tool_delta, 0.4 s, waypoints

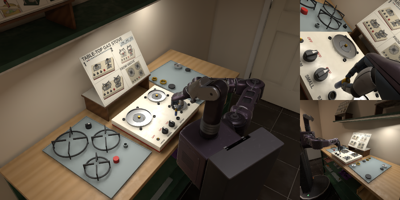R 143 938 1064, -1 100 1, -96 -1 29, 3, tips 13 28 104, 14 49 105, 5 38 53, -9 35 47, -18 35 43. Base. Camera 1873, 0 64 77, 100 0 0

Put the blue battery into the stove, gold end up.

R486488519501500500497t501510496i501489496m500500500r500500500l501499501 B500501500
